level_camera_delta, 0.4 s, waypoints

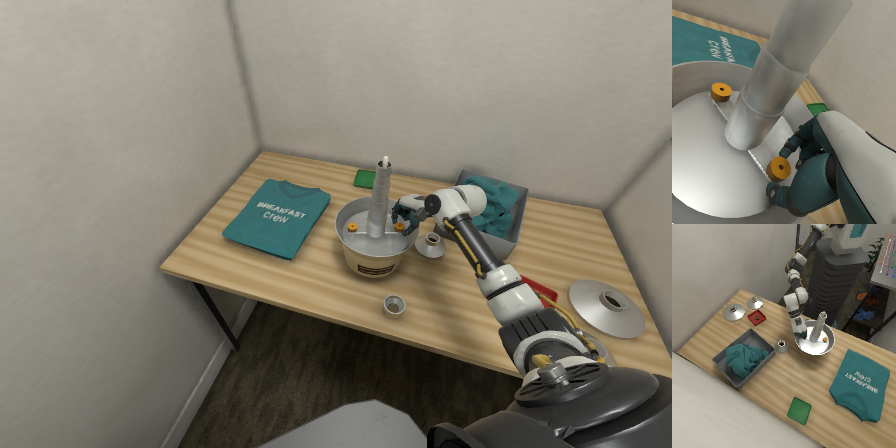R 184 607 579, -19 98 4, -48 -13 87, 18, tips 14 24 124, 15 70 125, 6 43 71, -10 40 62, -22 39 56. Base. Head -23 46. Camera 751, 0 72 70, 100 0 0

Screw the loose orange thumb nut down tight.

R499498501505440496482t501511498i501489498m500501502r500500503l501500502 B500500500 E505500
